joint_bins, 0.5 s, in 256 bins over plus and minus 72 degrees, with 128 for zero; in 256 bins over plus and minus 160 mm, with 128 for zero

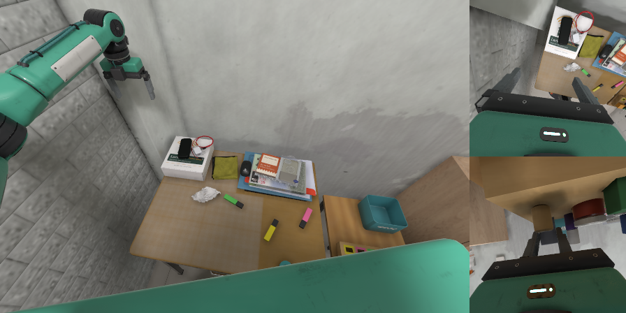R joints 20 79 -122 88 -66 -74 -3, 190 -664 73, 83 -25 -50, 30 95 1, 35. L joints 87 26 -75 56 79 -100 17, 772 246 474, 1 1 -100, -20 -98 -1, 110. Torso joints 813. Base. Head -8 50. Camera 131 -13 859, 63 -9 -77, -15 -99 0

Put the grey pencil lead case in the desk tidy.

127 125 128 124 129 127 129 60 128 128 128 128 128 128 128 255 128 128 128 128 128 128
